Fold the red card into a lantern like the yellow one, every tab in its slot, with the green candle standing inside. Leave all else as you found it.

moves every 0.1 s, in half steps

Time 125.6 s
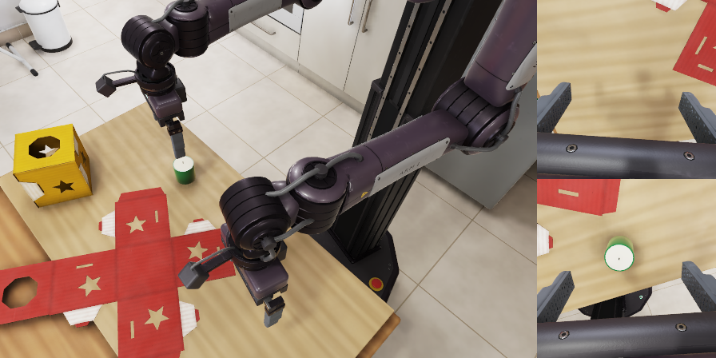C553 R461650392500600500452500588110e528595453 L505650312500600500452500587110e584595356

R502498501 L502498501
B495499506
B483496520
B468492537
B456489551
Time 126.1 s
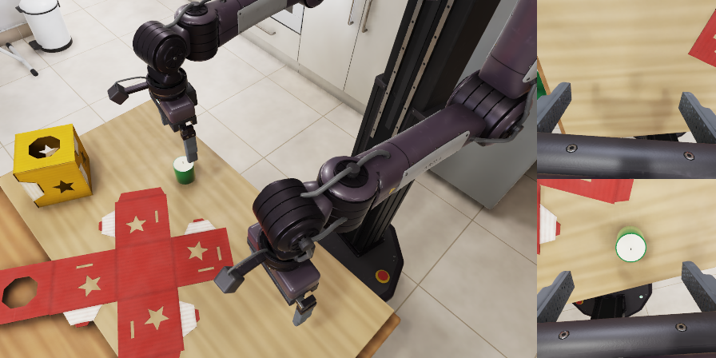C553 R469650390501600500445500584110e531595456 L519650313501600501445500583110e593595362

B450487559
B451487559
B458489550
B470492536
B486496518
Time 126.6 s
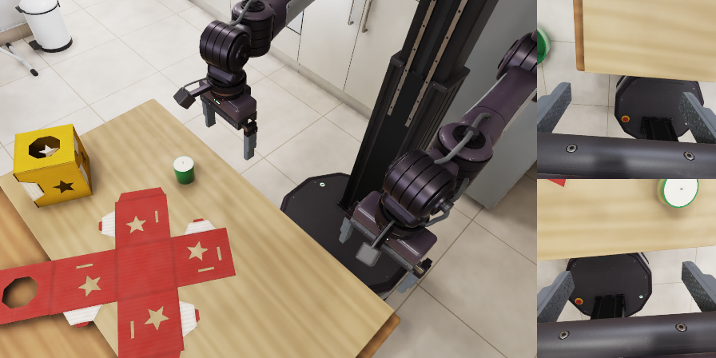C553 R492649390500600500431500572110e540595465 L556649324500600500431500572110e619595385

hold
hold
L499502496
R505498503
hold
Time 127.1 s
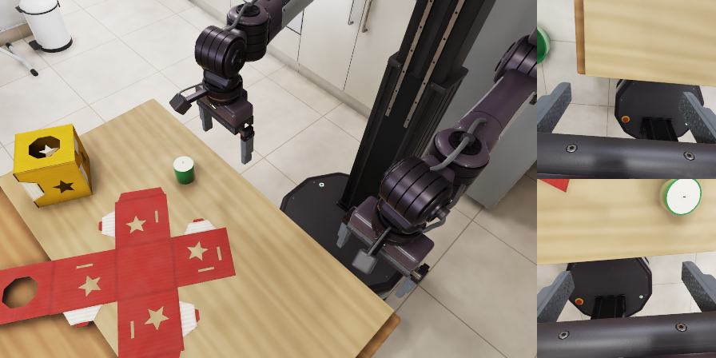C553 R491650388500600500431500572110e540595465 L554650322500600500431500572110e619595386

hold
hold
hold
hold
hold
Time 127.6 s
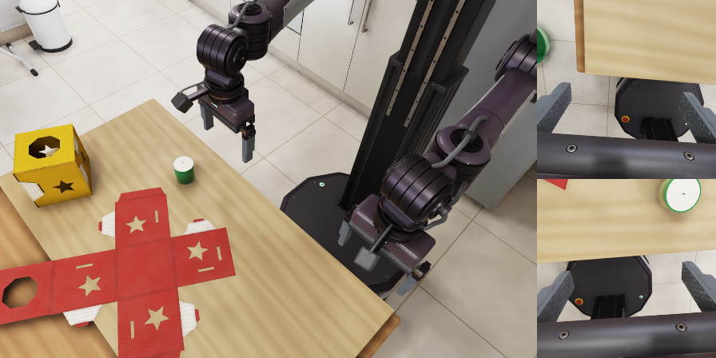C553 R491650389500600500431500572110e540595465 L554650322500600500431500572110e619595386

R503504503e500506498 L503504503e500506498
R503518503e500520498 L503518503e498520499
R500534502e497534497 L502534501e497534497
R500546502e497540497 L500546500e497540497
R500550500e500540498 L500548500e499540496
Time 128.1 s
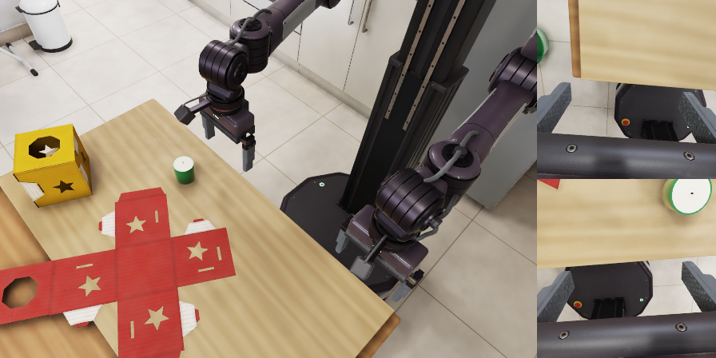C553 R491659389500600500431500572110e540602465 L555659322500600500431500572110e619602386

R502542501e500540498 L500542502e500540498
R502538501e500540498 L501538504e498540499
R500532502e498540499 L503532503e498540499
R500520502e497536497 L502520501e496536499
Le496518499
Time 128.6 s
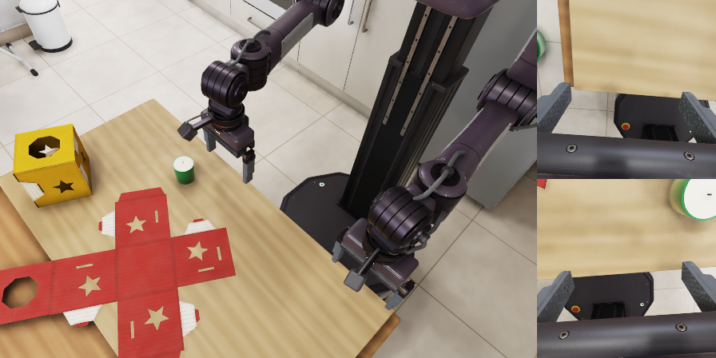C553 R491667389500600500431500572110e540612465 L555667322500600500431500572110e619612386

hold
hold
hold
hold
R485494506499500502466 L462500513492502510470
R467490508495500505500 L421500524486506518500
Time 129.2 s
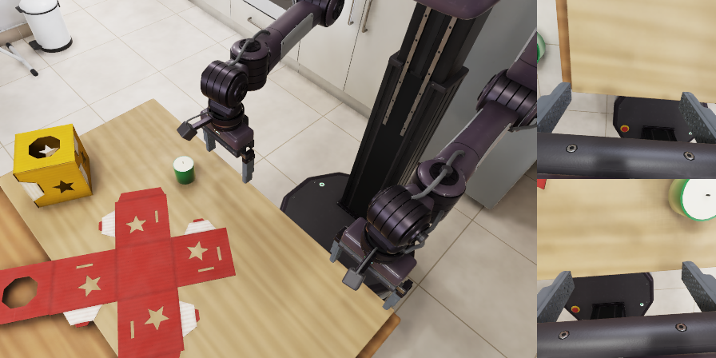C553 R490667389499600500431500572110e540613465 L551667323497600498431499572110e620613386

R461488509493500506500 L406500530484508520500
R461488509495500505500 L406498528482506521500
R461488509495500505500 L408498527483506522500
R463488509493500506500 L410500529485506522500
R463488509494500508500 L408500529485506522500
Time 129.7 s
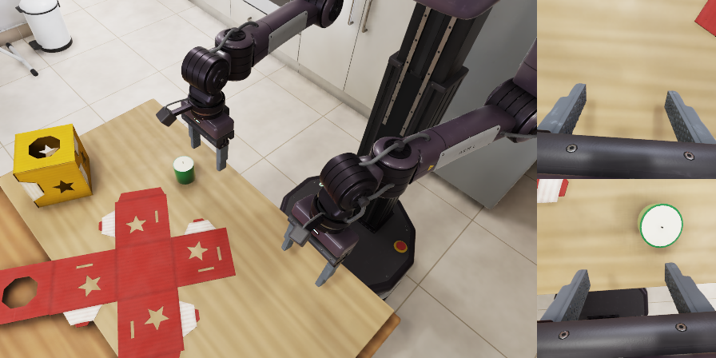C553 R479664391494600494431501572076e540613465 L525667331478596483436498577080e620613379

R463488509496500507500 L410500527482508521500
R463488509495500505500 L408500527483508522500
R463490509495500505500 L408500527483506522500
R468500505495500505500 L408498529483506522500
R476510503495500505500 L408498529485508522500
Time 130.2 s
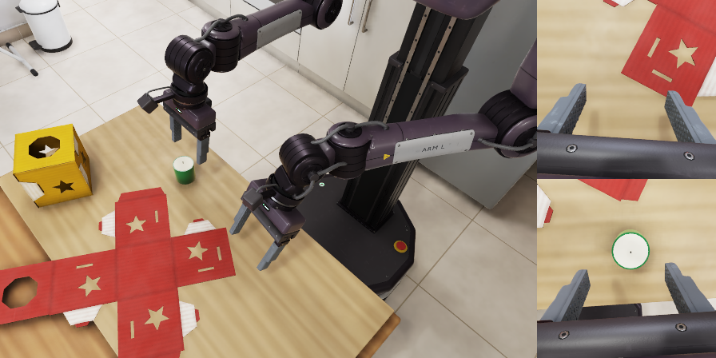C553 R469662393489599489431500572076e539613463 L500668338458586470441499581080e612611369

R488508503 L408498529485508522500
R498500500499500502500 L411502525484506520500
R502498501 L418520509489504515500
L431534495494502508500
L462524494
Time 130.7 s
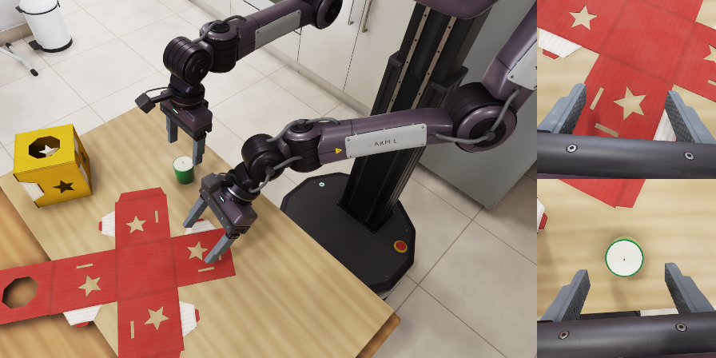C553 R467663394487598488430500572076e539613464 L476672342444574463445500584080e594607369

L489508498
hold
hold
hold
hold
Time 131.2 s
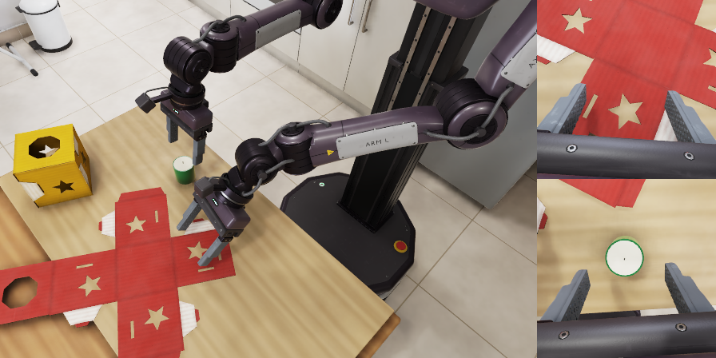C553 R467663394487598488430500572076e539613464 L475673342444574463445500584080e592607369

hold
R504498499
hold
L504498501
hold
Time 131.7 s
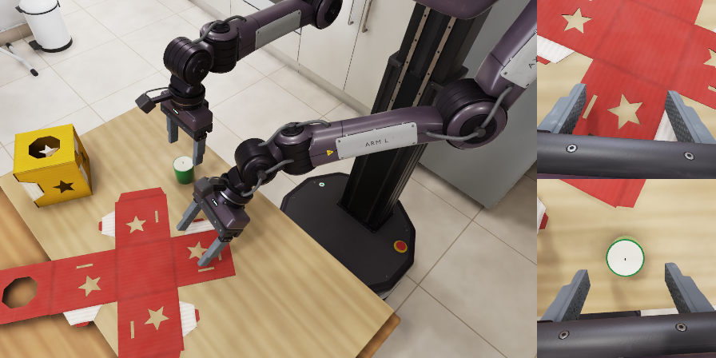C553 R467663393487598488431500572076e539613464 L475673342444574463445500584080e592607369

hold
R497528497 L492510492
R494556491 L480522484
R491566490 L476528483
R492562492 L478528485
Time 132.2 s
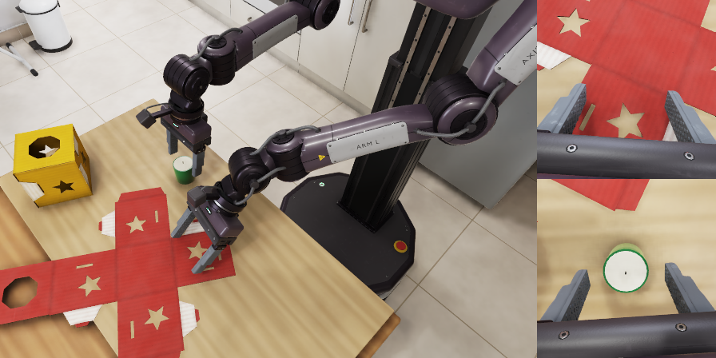C553 R466673392487598488431500572076e537613462 L471678339444574463445500584080e585604369

R497542497 L490522492e467480491
R500518498 L500512498e483488488
L506504499e492494494
L506504499
hold
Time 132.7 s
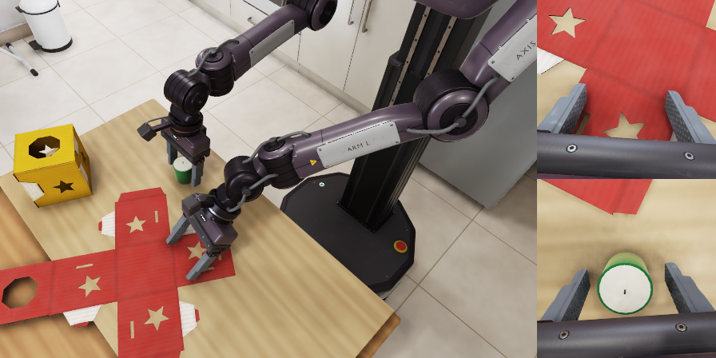C553 R465679391487598488431500572076e535613462 L469681338444574463445500584080e581601368

R502500500500500500497
hold
hold
R502498500500500500497
hold
R502498500500500500497
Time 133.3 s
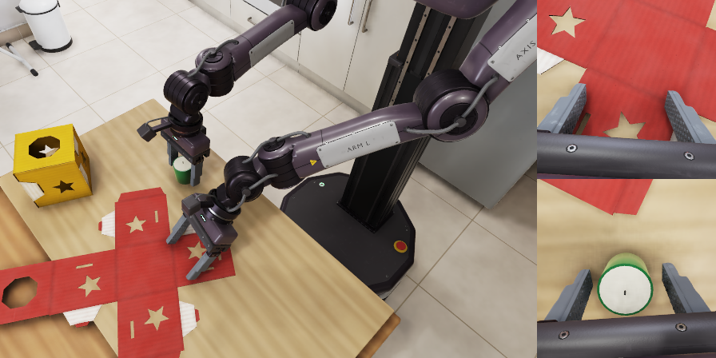C553 R465679391487598488431500572071e535613461 L469681338444574463445500584080e581601368

hold
R502498501500500500497
hold
R502498500500500500497
hold
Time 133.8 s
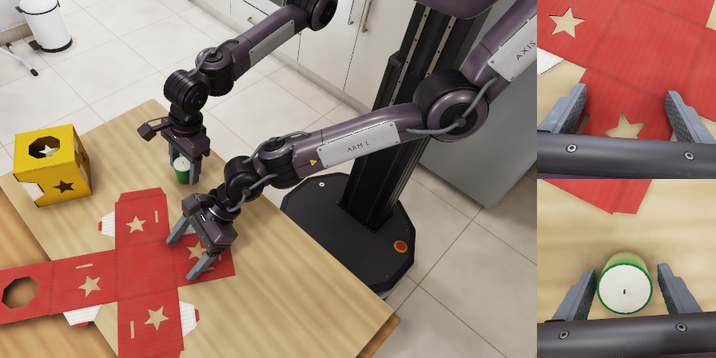C553 R465679391488598488431500572062e536613461 L469681338444574463445500584080e581601368

R502500500500500500497
hold
R502498500500500500497
hold
R502498500500500502497
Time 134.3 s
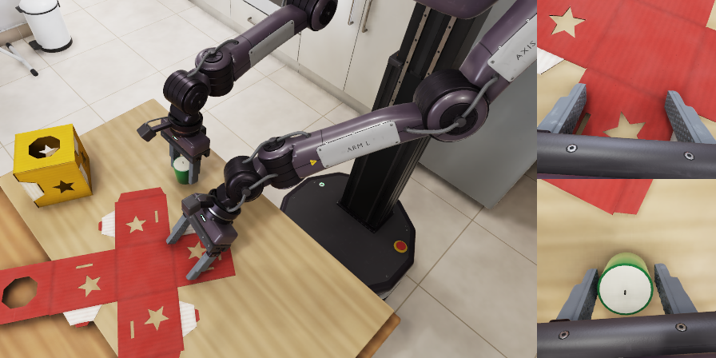C553 R465679391488598488431500572056e536613461 L469681338444574463445500584080e581601368

hold
R500498502500500500497
hold
R502498500500500500497
hold
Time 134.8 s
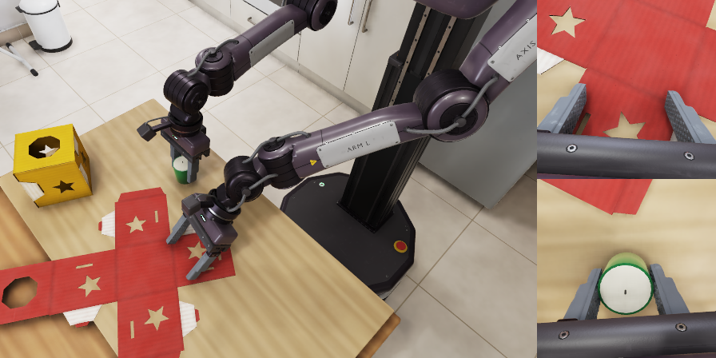C553 R465679391487598488431500572047e535613461 L469681338444574463445500584080e581601368

R502500500500500500497
hold
R502500500500498500497
hold
R502500500500500500500
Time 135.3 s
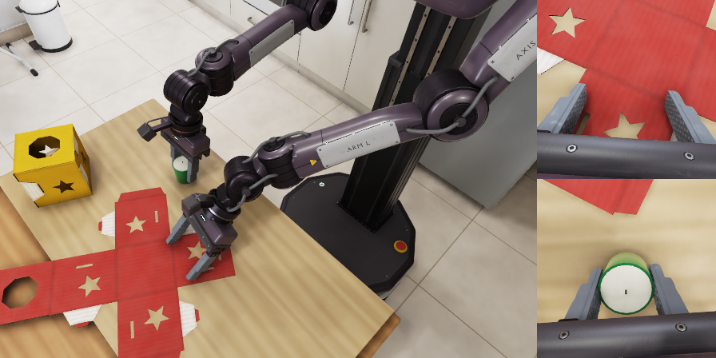C553 R465679391487598488430500572045e535613461 L469681338444574463445500584080e581601368

hold
hold
R502470500 L522504499503500495500
R502442500 L543506498506500490500
R502438500 L571506498510502483500
R504450501 L595506501513504478500
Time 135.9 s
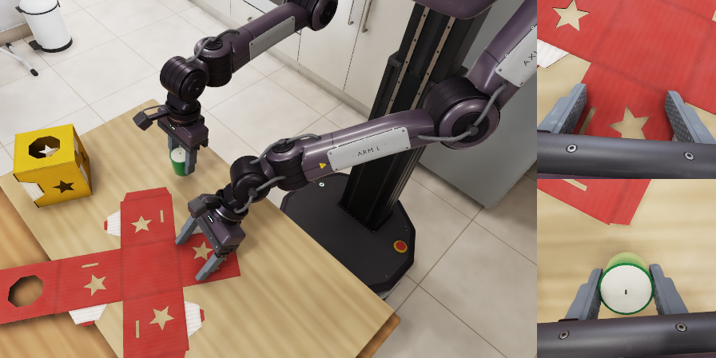C553 R465670391488598488430500572045e536613462 L476681338448579467446500584080e589605366

R504470499 L605506500515504476500
R502488500 L605508500516506474500
L605508500515510474500
L605508500515510474500
L601506501515512474500
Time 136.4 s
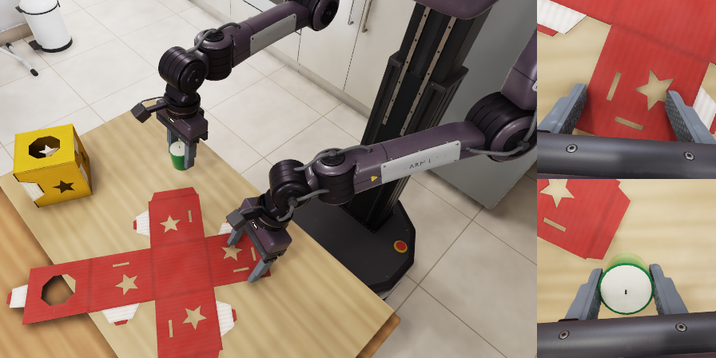C553 R465666391488598488430500572045e537613462 L502681338465592481452500588080e608610366

L591506502511512477500
L560506501507508484500
hold
hold
L506504501500500498500
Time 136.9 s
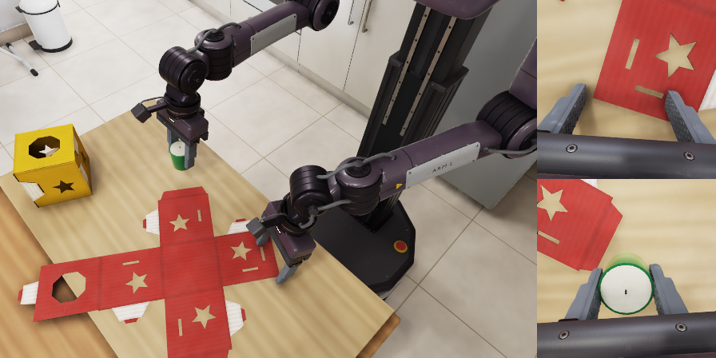C553 R465666391488598488430500572045e536613462 L514682338474596489457499591080e613611369

L506502501
L506490501
L504480501498498499497
L500480498496486501500
L495490497495474503500
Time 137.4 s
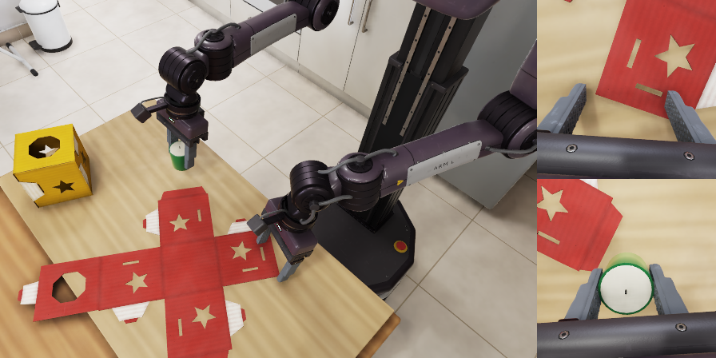C553 R465666391488598488430500572045e536613462 L514679338475596486453500588080e614611369

L493494496493466504500
L493494496493464504497
L493496496493466504500
L493496496493466504497
L493494496493466504500
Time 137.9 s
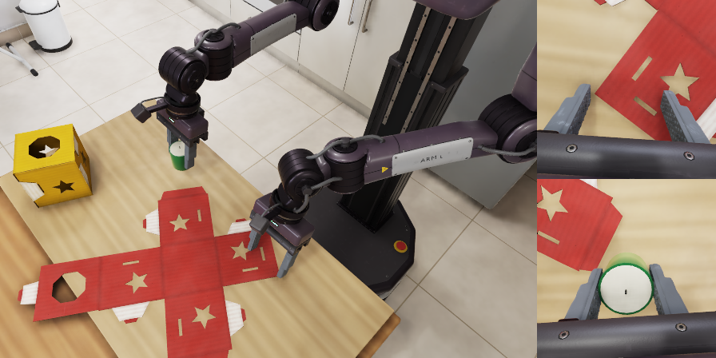C553 R465666391488598488430500572045e536613462 L512678337479594472427504568071e612610365

L493496496493466504497
L493496496493466504500
L493498496492466502497
L493498496493466504500
L493498496493466504497
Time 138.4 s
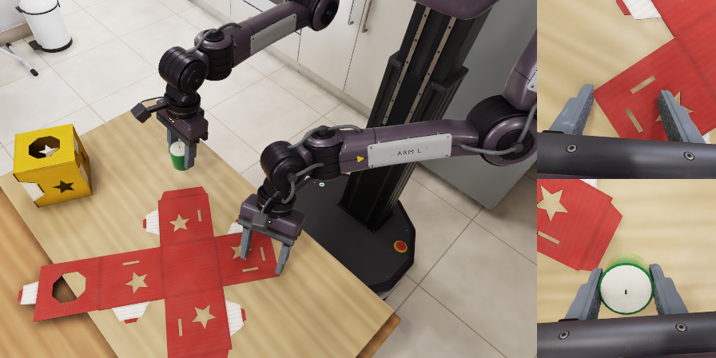C553 R465666391488598488430500572045e536613462 L509678335487591460409505541065e604608362

L491500496493466504500
L493500496493466504497
L493502496493466504500
L493502496493466504497
L493502496493466504500
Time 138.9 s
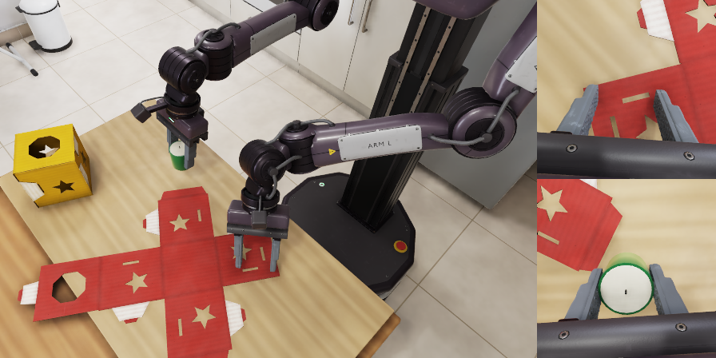C553 R465666391488598488430500572045e537613462 L506678334499588452400503508056e592605364

L493502497493466504497
L495502497493466504500
L495502495495468503497e452476513
L497500497496480501500
L502498500498494500497
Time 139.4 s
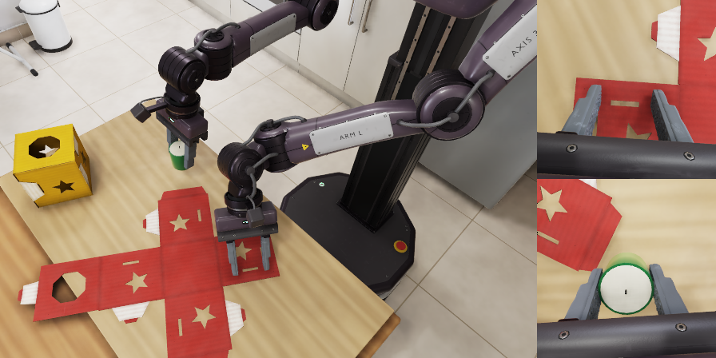C553 R465666391488598488430500572045e537612462 L504679332511585448402500480050e579600368

hold
L504498501500500500497
hold
L500498500500502500497
L502498500
